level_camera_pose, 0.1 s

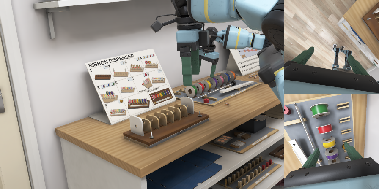R 304 409 1750, -14 98 14, -67 -20 71, 80. L 113 204 853, 0 100 0, 30 0 95, 110. Base. Camera 523, -2 28 96, 100 8 0
R576602687486598514433480571080 L528551463500600500530500595110 B500500500

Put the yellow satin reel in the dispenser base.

R576605687
